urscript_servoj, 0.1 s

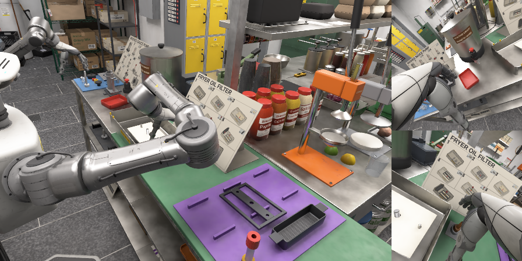R joints 92 60 -67 117 -112 87 -90, 568 -110 106, 6 10 -99, 98 -19 5, 104, tips 7 -24 126, 25 126 126, 7 126 126, -11 127 122. L joints 6 91 36 124 93 -94 36, 464 490 232, 0 0 -100, -100 0 0, 104, tips 9 10 133, 25 -112 135, 7 -113 135, -11 -113 131. Torso joints 586. Base. Camera -10 -840 676, 61 60 -51, 72 -69 4
servoj([1.6130, 1.0504, -1.1670, 2.0399, -1.9600, 1.5264, -1.5724]) # right
rq_move(0) # right
set_thumb([0.007, -0.024, 0.126]) # right
set_index([0.025, 0.126, 0.126]) # right
set_middle([0.007, 0.126, 0.126]) # right
set_ring([-0.011, 0.127, 0.122]) # right
servoj([0.1114, 1.5946, 0.6198, 2.1574, 1.6176, -1.6348, 0.6289]) # left
rq_move(0) # left
set_thumb([0.009, 0.010, 0.133]) # left
set_index([0.025, -0.112, 0.135]) # left
set_middle([0.007, -0.113, 0.135]) # left
set_ring([-0.011, -0.113, 0.131]) # left
set_torso([0.586])
set_base([0.000, 0.000, 0.0000])

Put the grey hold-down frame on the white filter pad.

servoj([1.5590, 1.1944, -1.1574, 2.0656, -1.9428, 1.4598, -1.6802]) # right
set_index([0.025, 0.127, 0.127]) # right
servoj([0.1111, 1.5953, 0.6189, 2.1570, 1.6168, -1.6347, 0.6282]) # left
set_base([0.000, 0.000, 0.0002])
